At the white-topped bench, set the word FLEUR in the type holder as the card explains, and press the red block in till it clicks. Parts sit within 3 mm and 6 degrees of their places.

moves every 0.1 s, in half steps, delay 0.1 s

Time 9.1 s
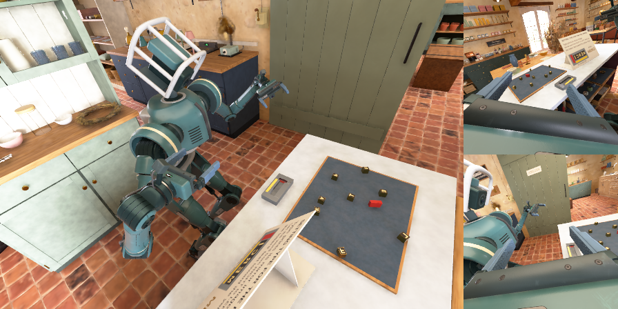C539 R462593362550507586586504450110e401655332 L534614487525507403412543480110e468663552

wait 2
L501502498500502500500
L504502493500504500500
L505504489501506503500
L507506486503508504500
L507508481503510504500
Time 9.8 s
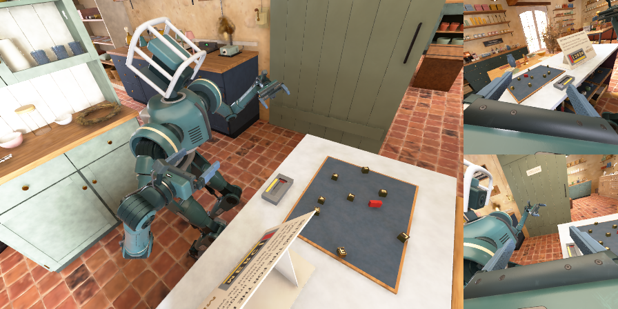C539 R462593362550507586586504450110e401655332 L535615485521508403411542484110e471662552

L510510476503514504500
L513512475503516504500
L513516473504516504500
L513518470506518505500
L513522469509518504500e538474501
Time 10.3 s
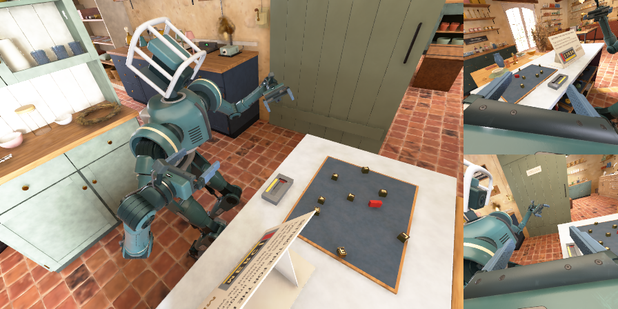C539 R462593362550507586586504449110e401655332 L538618478506512401408538499110e479659551

L515524470511518505500e536470504
L516528472510518507500e537468503
L517532475512518508500e538466501
L519534480514518507500e538462501
L522536487516516508500e538460501
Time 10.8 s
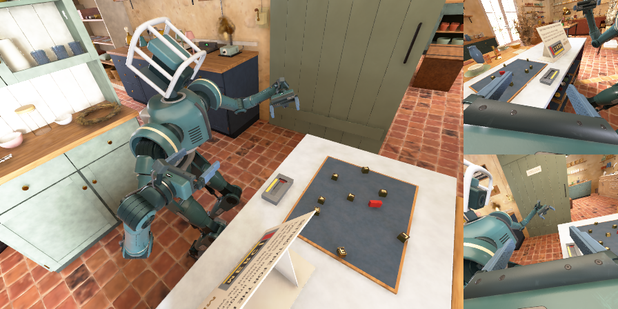C539 R462593362550507586586504449110e401655332 L543626471488522403407532519110e489650551

L523540494516514508500e534456504
L525542504518510509500e530454506
L529542514518508509500e528452507
L530540524518506509500e525450508
L531540536520502510500e521450508
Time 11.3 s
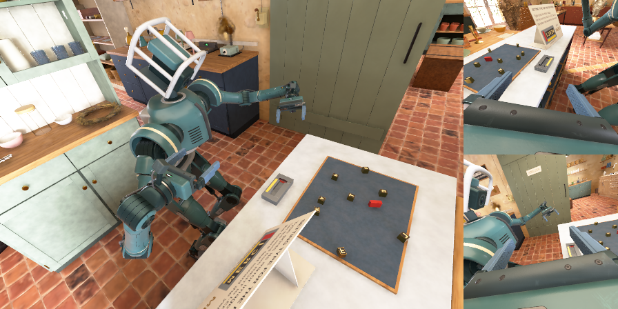C539 R462593362550507586586504449110e401655332 L550637473476535410407519532110e498638552

L534538548521500508500e515448510
L535536560519496507500e514446512
L534532571519494507500e507450513
L534528580517490506500e502454514
L531522589515488505500e499456515
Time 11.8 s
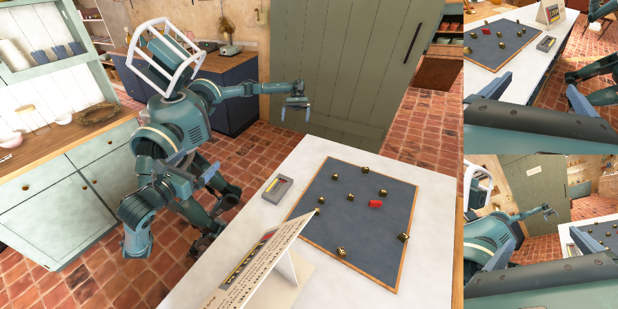C539 R462593362550507586586504449110e401655332 L560646490476548416405507531110e500624555

L528518597515486505500e496456516
L523514601513486504500e493460514
L518508603512484504500e487464516
L514504606512482504500e490468515
L508502605513482502500e485474517
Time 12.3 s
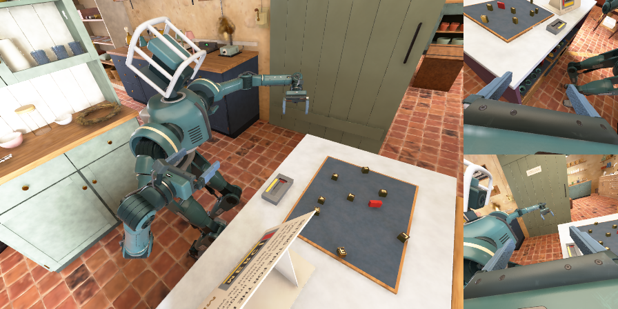C539 R462593362550507586586504449110e401655332 L565649517486557419401500517110e498614560

L503500602509482500500e487476518
L497498599506482501500e485476517
L494494593506484501500e487480513
L491494585506484501500e484486514
Re500500500 L488496577505486498500e486486511
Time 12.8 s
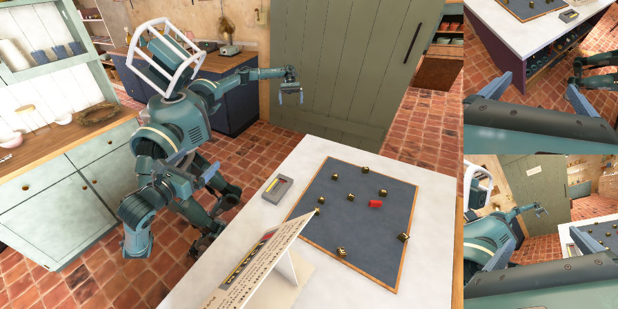C539 R462593362550507586586504450110e401655332 L564648543498562421400499501110e494609563

L487496570505486498500e486488511
L487494561504488500500e489492508
L487496552503490499500e490494506
L490498542503492499500e494494504
L490498533502494501500e495496502
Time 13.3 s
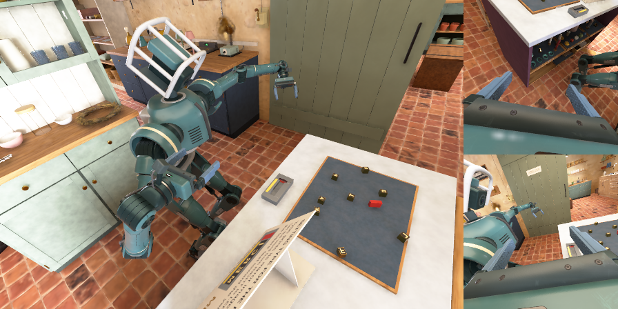C539 R462593362550507586586504450110e401655332 L561647558507564423400500490110e491606566

L493498523500496500500e496500503
L496498513e496500503
L497500505500498500500e496498500
hold
hold
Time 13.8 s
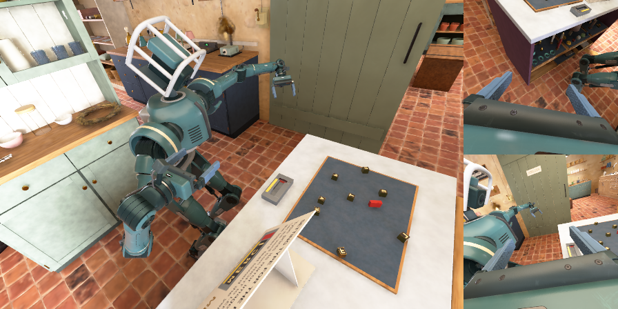C539 R462594362550507586586504449110e401655333 L560647562509564424401500488110e490606566

hold
hold
B500501497
B500502492
B500503485
B500504478
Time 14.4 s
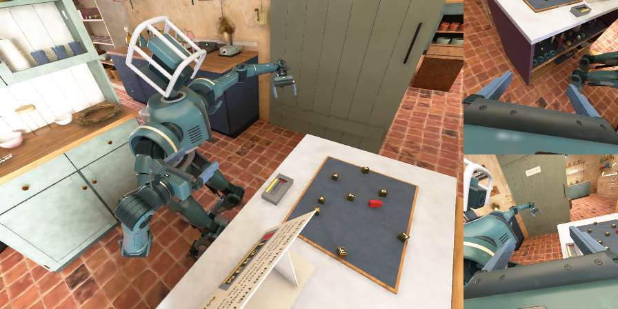C539 R460593362552507585585504448110e399655334 L563647559507564424400500490110e493606565

B500506471
B500507464
B500509458
B500510452
B501511447
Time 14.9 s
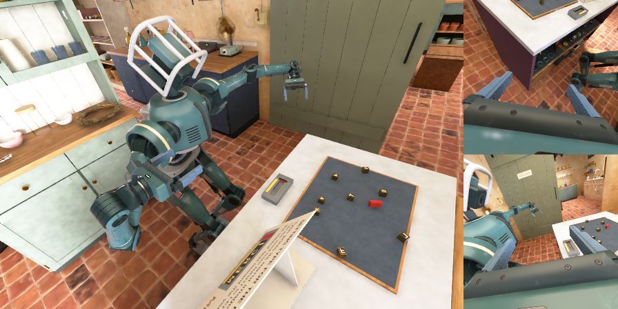C539 R448593361564507577577504436110e384655341 L578647542497564423400500504110e509606557

B501512441
B501513436
B501514431
B501514428
B501515424
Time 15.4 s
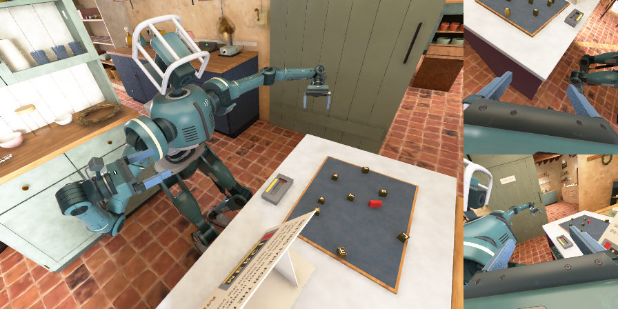C539 R429593362580507559559504419110e361655359 L598647506478564426404500528110e535606538

B501516421
B501517418
B501517417
B501517416
B501517414
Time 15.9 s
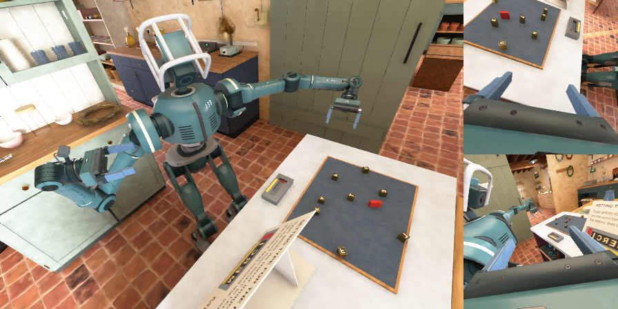C539 R405593371594507532532504405110e340655388 L610647457457564436417500556110e560606506

B501517414
B501517415
B501517416
B501517417
B501517419
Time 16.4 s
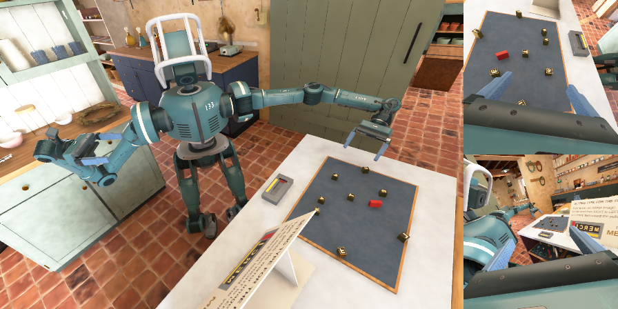C539 R384593387600507501501504400110e328655424 L606647405439564453439500579110e574606467

B501516421
B501515425
B501514429
B501514433
B500513437
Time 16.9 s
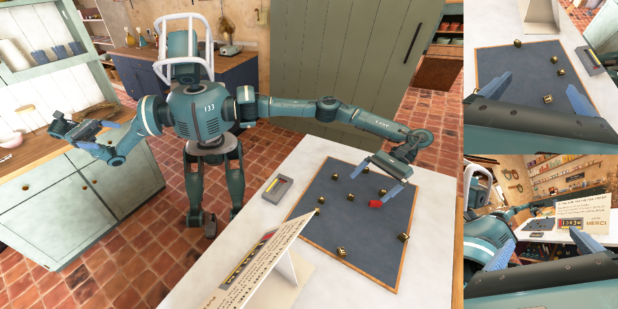C539 R371593406596507474473504404110e327655456 L589647362429564472463500593110e576606431

B500512442
L500500500 B500510448
B501509454
B500508460
B500507466
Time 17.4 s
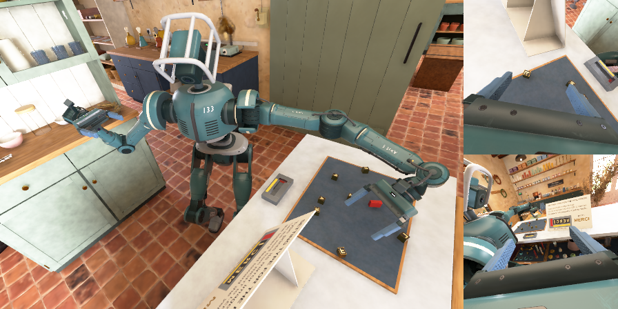C539 R366593420590507456456504410110e331655478 L571647337425564485481500598110e571606407

B500506472
B500505479
B500503487
B500501494
hold
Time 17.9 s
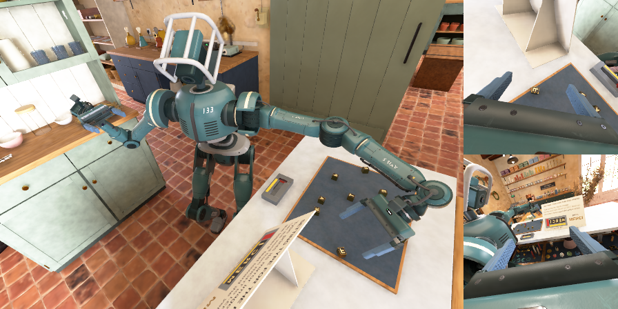C539 R364593426586507450450504414110e334655486 L564647328424564491488500599110e568606398

hold
hold
hold
L503506499500500500460
L505512498500500500460
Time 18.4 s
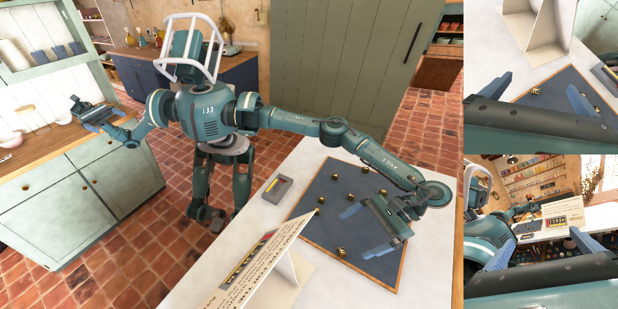C539 R364593426586507450450504414110e334655486 L564647328424564490487500599108e568606398

L505524498500500500460
L503534499500502500463
L496534498
L492530498
L492522498
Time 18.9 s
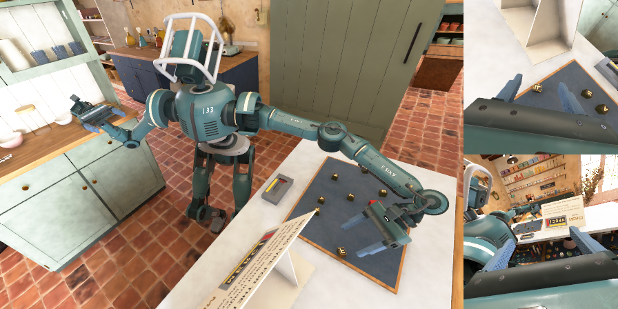C539 R364593426586507450450504414110e334655486 L564655328424564491488500599063e566609395

L496514500
L498506499
L500502500
hold
hold
hold
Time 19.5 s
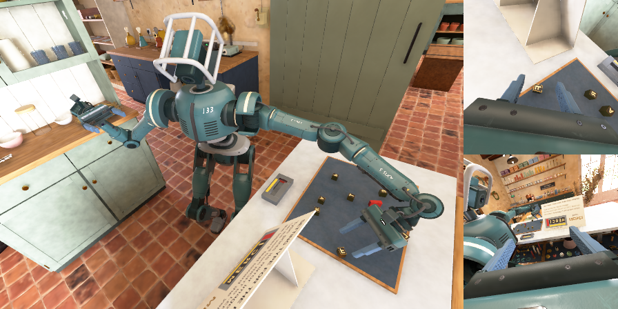C539 R364593426586507450450504414110e334655486 L563657327424564491488500599062e566610395

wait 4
L497508501500500500473
L497516501500502500500
L495530502500506500500
L491540500501506498500
L489544499501504498500
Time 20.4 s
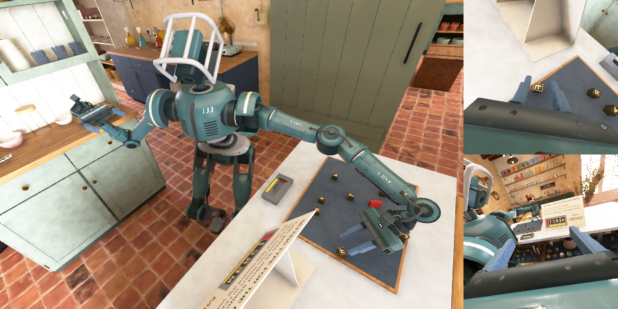C539 R364593426586507450450504414110e334655486 L562662328424564493491500600035e565612393

L493538501500502500500
L495528502
L496518500
hold
hold
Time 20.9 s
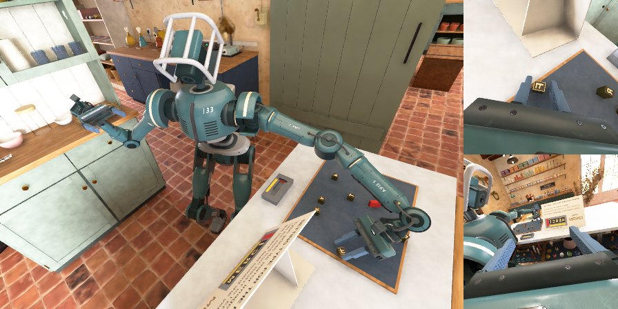C539 R364593426586507450450504414110e334655486 L561669328424564494492500600035e563615392

hold
L500500500500500500477
hold
hold
hold
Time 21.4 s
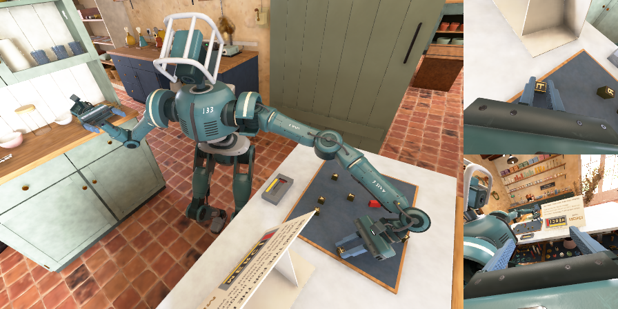C539 R364593426586507450450504414110e334655486 L561669328424564494492500600021e563615392

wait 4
L500492500
L500482500
L500466500
L500456500
L500456500
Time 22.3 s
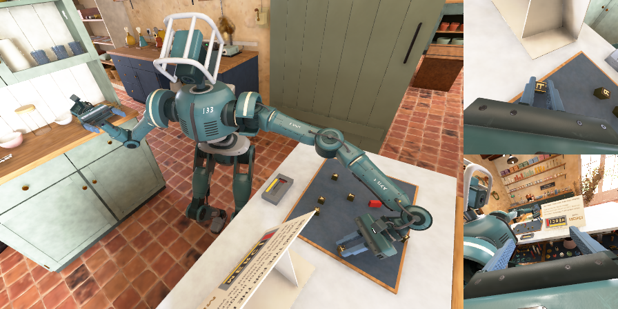C539 R364593426586507450450504414110e334655486 L561664328424564494492500600021e565612394

L500464500
L500480500
hold
L500500500
hold
hold
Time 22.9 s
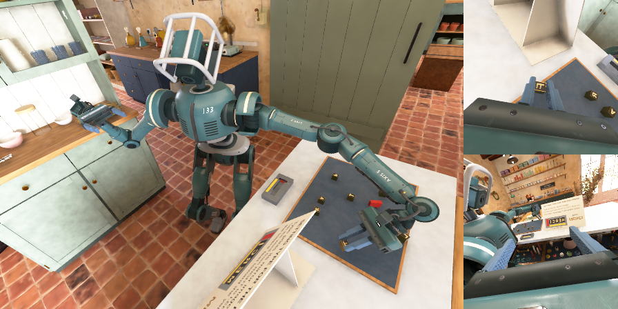C539 R364593426586507450450504414110e334655486 L561658328424564494492500600021e566610395

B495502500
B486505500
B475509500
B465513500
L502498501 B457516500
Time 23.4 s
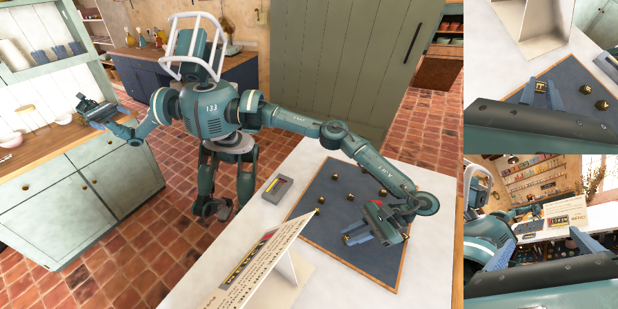C539 R370594433587507450450504414110e340655494 L567658336424564494492500600021e572610403

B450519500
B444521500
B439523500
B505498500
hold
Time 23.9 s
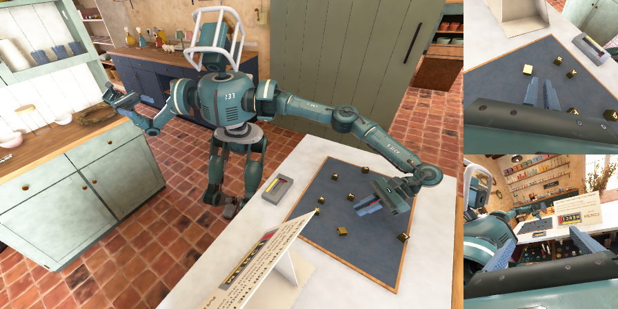C539 R390593458586507450450503414110e358655517 L586657360423564494492501600012e590610426

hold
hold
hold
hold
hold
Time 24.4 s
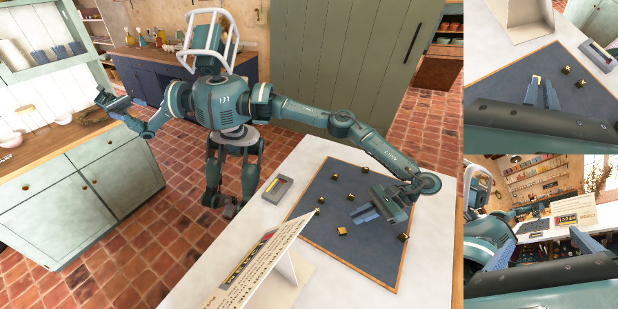C539 R380593446586507450450504413110e350655506 L577658348424564494492500600012e582610415

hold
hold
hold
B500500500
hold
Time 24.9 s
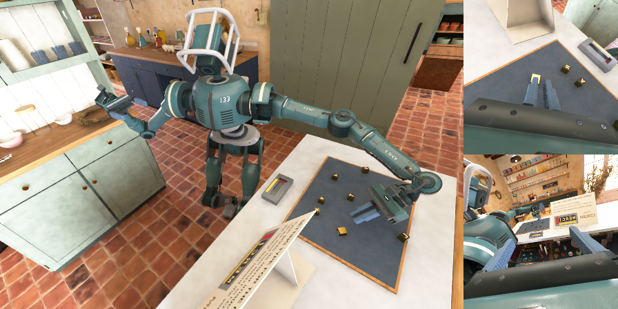C539 R380593446586507450450504414110e350655507 L577658348424564494492500600012e582610416

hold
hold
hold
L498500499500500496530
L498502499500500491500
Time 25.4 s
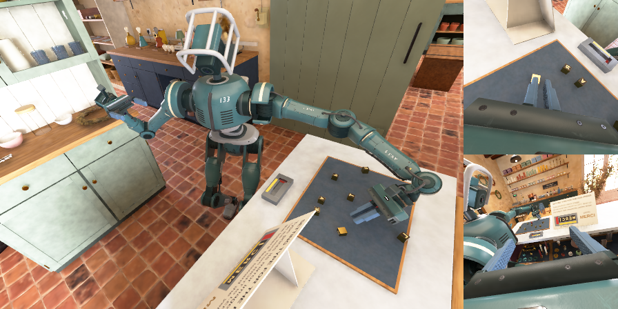C539 R380593446586507450450504414110e350655507 L576658348424565494492500600012e583610416

L496504498502500483500
L495506497503500472500
L492506498503500463500
L492506498502500456500
L488508496503502450500
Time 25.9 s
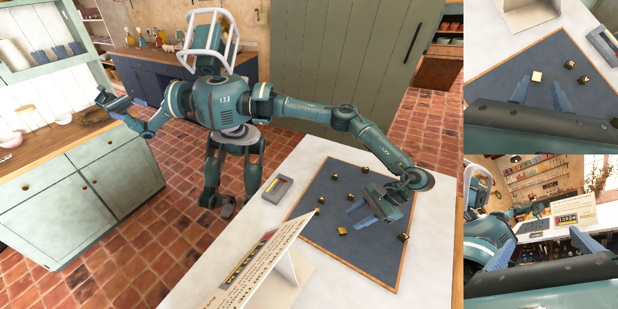C539 R380593446586507450450504414110e350655507 L575660348445583496492500600042e587606422

L487508496503502445500
L489510495503500445500
L489510495503500445500
L488510496504500446500
L488508496503500445500
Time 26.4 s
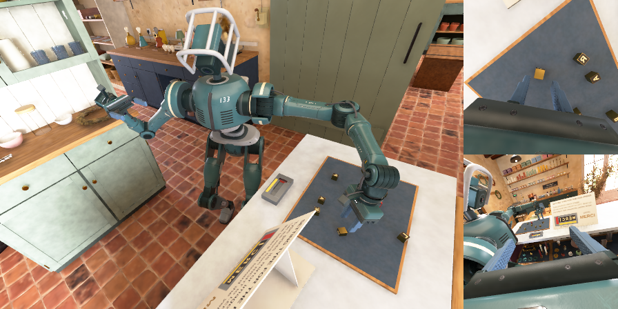C539 R380593446586507450450504414110e350655507 L571663347492600500492500600042e586604421

L487508494502502447500
L489508495503502450500
L490510497504500455500e470486462
L490508497504500462500e468486462
L492504498503500468500
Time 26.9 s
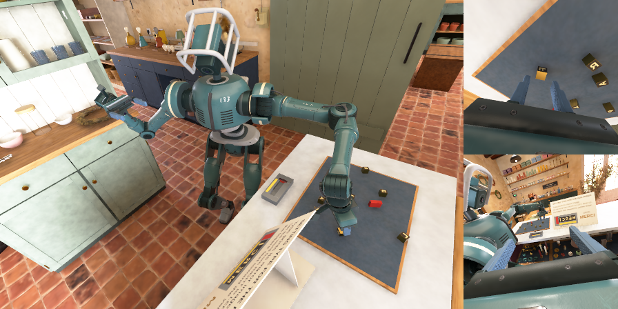C539 R380593446586507450450504414110e350655507 L569665346535594503493500600042e579601412

L494504499501500476500
L496504500502500483500
L498504499501500489500
hold
hold
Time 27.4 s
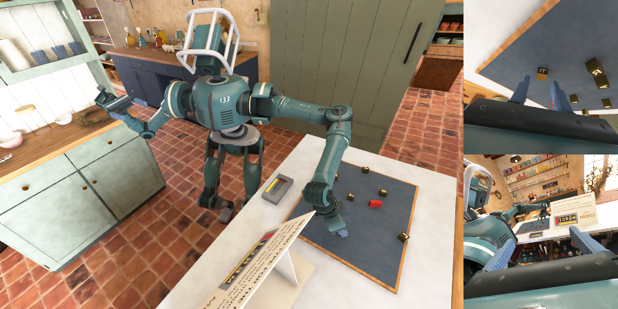C539 R380593446586507450450504414110e350655507 L568666345548587504493500600042e575601408

hold
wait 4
L499506502500500500496
L499516502
L499526502
L499532502500498500500
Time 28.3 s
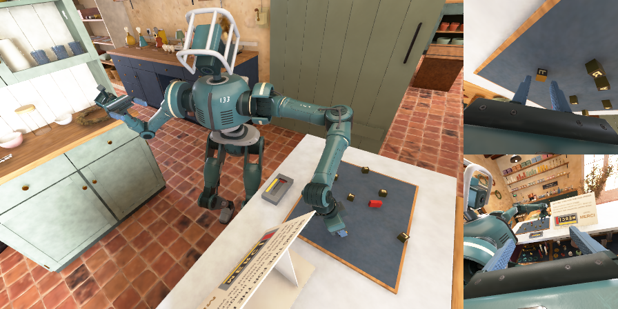C539 R380593446586507450450504414110e350655507 L567668346548588504493500600038e575602408

L500528500
L500518500
L500508500
hold
hold
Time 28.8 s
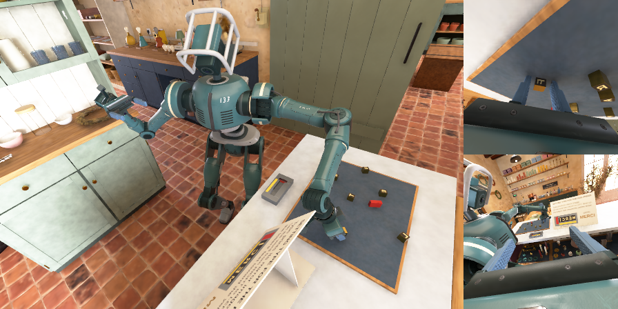C539 R380593446586507450450504414110e350655507 L568673346548588504492500600038e574603407

L500502500
L500504500500500500474
L500504500
L500502500
hold
hold
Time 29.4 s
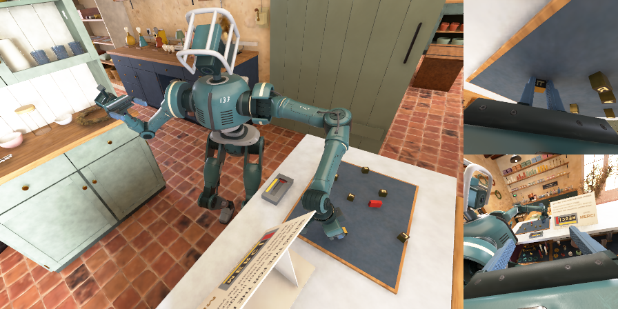C539 R380593446586507450450504414110e350655507 L568674346548588504492500600021e574603407

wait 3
L500494500499500502500
L500486500499500506500
L500474500500500513500
L500468500499500520500
L497468501498498526500
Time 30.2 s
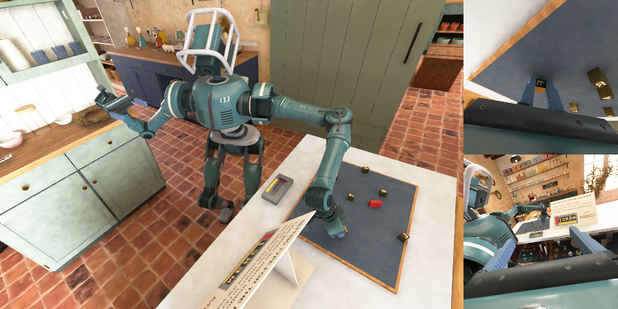C539 R380593446586507450450504414110e350655507 L567670346542591504492500600021e577602410

L496476503497496532500
L496482503496494536500
L494486504496494536500
L494486504496494538500
L494486504496494538500
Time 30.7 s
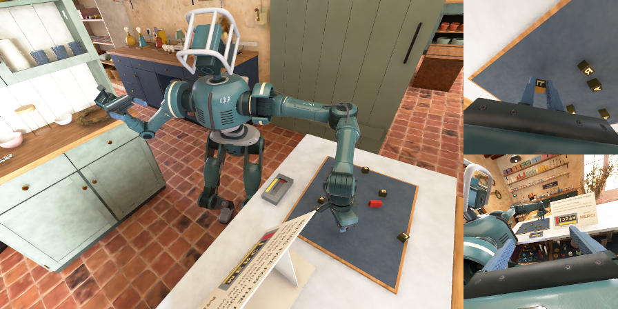C539 R380593446586507450450504414110e350655507 L566664347512599501488500599021e583603417

L494488504495494538500
L494488504495494538500
L494488504495494538500
L494488504495494538500
L494486504493494537500
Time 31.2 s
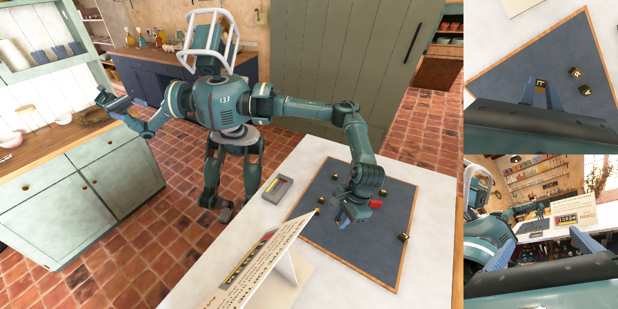C539 R380593446586507450450504414110e350655507 L564661347477597496482500598021e588605424

L494486504493494537500
L494488504493494537500
L494490504493494537500
L494490504493494532500
L496488503493496528500
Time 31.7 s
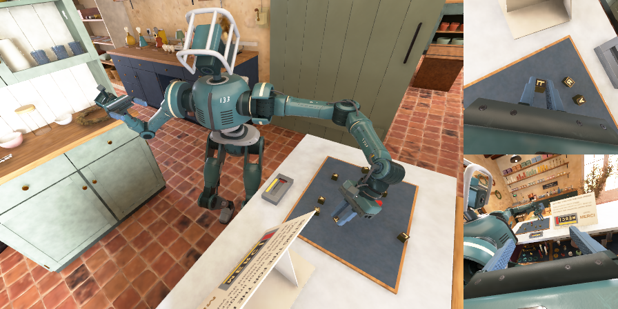C539 R380593446586507450450504414110e350655507 L563658348446583487477500597021e591607430

L496490503496498522500
L496494503496498518500
L497498501496498512500
L497498501498498508500
hold
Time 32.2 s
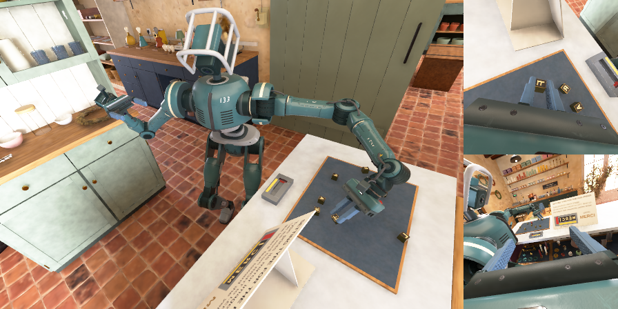C539 R380593446586507450450504414110e350655507 L562656349434573482475500597021e592608433

hold
hold
B498501500
B492503500
B482507500
B472510500
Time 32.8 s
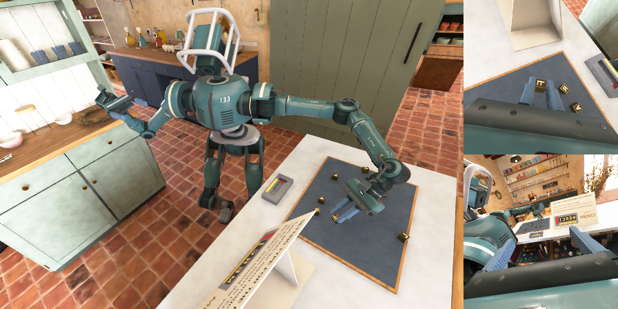C539 R382594448586507450450504414110e352655509 L563656350433572482475500597021e594608435

B464514500
B456517500
B450519500
B444521500
B440523500
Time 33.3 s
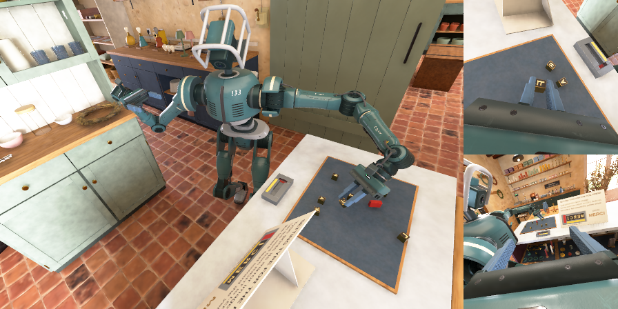C539 R397593467586507450450504414110e368655530 L578656369433572482475500597021e610608456

B437524500
B435524500
B435524500
B437524500
B440523500
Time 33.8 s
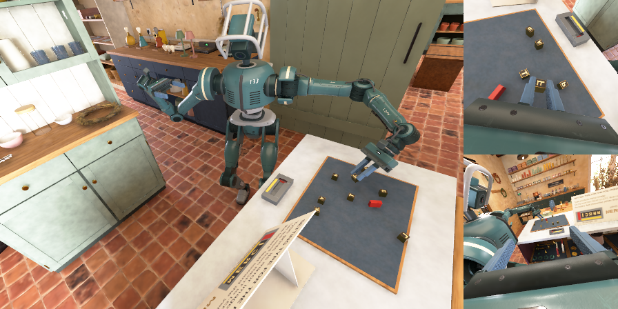C539 R419593496586507450450504414110e391655559 L601655398433572482474500597021e633608485

B444521500
B449519500
B456517500
B463514500
B472511500
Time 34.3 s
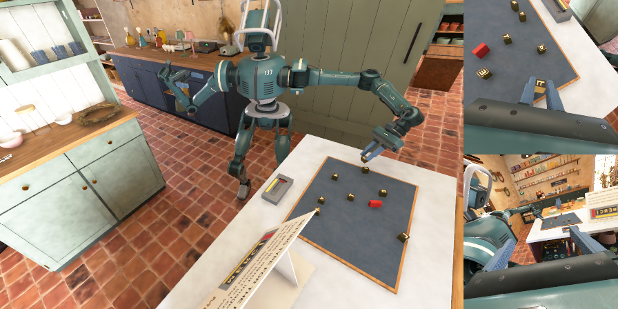C539 R438593519586507450450504414110e408655581 L619655421433572482474500597021e650608507

B481507500
B490504500
hold
hold
hold
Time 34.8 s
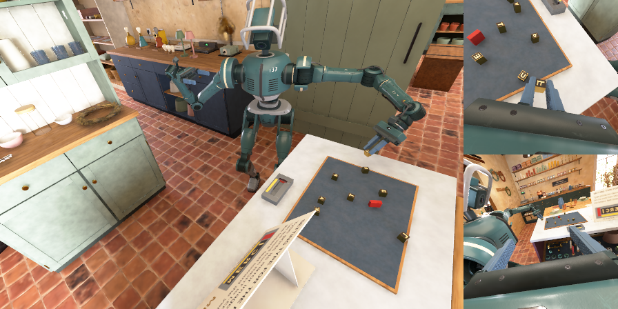C539 R442593525586507450450504414110e412655585 L624656427433572482474500597021e654608511

hold
hold
L491500500
L479500498499498502500
L462500496499494502500
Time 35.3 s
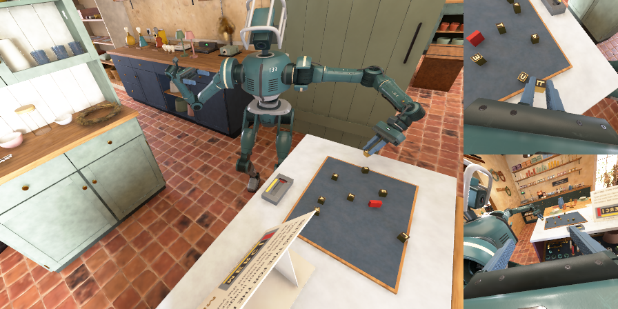C539 R442593524586507450450504414110e412655585 L622656427433572482474500597021e654608511

L446500496498492504500
L427500495497490505500
L411500491497488505500
L398500489497486505500
L393500487496484507500
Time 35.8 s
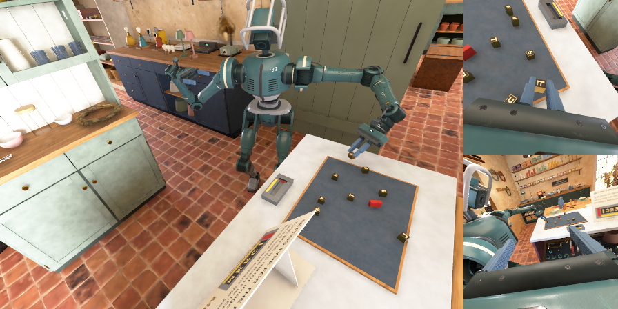C539 R442593525586507450450504414110e412655585 L601656425432569474464500593021e654608512

L393500487496484507500
L391500486496484507500
L392500484496484507500
L393500482496484507500
Re500500500 L393502478496482507500e468490444
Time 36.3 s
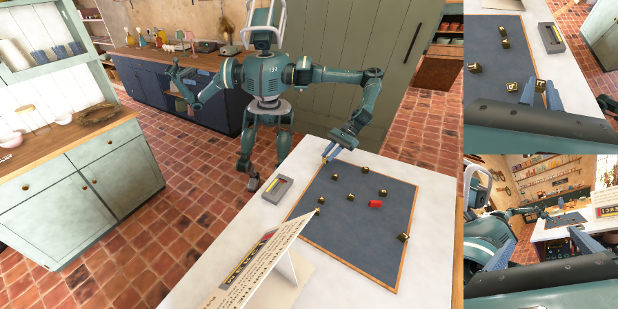C539 R442593525586507450450504414110e412655585 L572656420433564462451500587021e650608503

L394502474496482507500e458484437
L396498471495482506500
L398500467495482506500
L398500458495482506500
L402502451495480506500
